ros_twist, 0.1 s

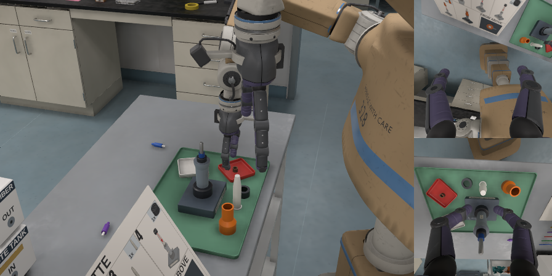R 355 -223 159, 1 1 -100, 36 93 1, 40, tips 0 -29 146, 0 28 147. L 369 177 481, 0 0 -100, 0 -100 0, 126, tips 0 75 146, 0 -74 147. Base. Camera 471 767 848, -5 -85 -53, -100 7 -2

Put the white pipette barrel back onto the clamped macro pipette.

right_twist: {linear: {x: -0.046, y: 0.018, z: -0.085}, angular: {x: 0.00, y: 0.00, z: 0.00}}
right_gripper: {position: 0.040}
right_thumb: {thumb_x: 0.000, thumb_y: 0.000, thumb_z: 0.000}
right_index: {index_x: 0.000, index_y: 0.000, index_z: 0.000}
left_twist: {linear: {x: 0.004, y: 0.002, z: -0.002}, angular: {x: 0.00, y: 0.00, z: 0.00}}
left_gripper: {position: 0.126}
left_thumb: {thumb_x: 0.000, thumb_y: 0.000, thumb_z: 0.000}
left_index: {index_x: 0.000, index_y: 0.000, index_z: 0.000}
cmd_vel: {linear: {x: 0.000, y: 0.000}, angular: {z: 0.00}}
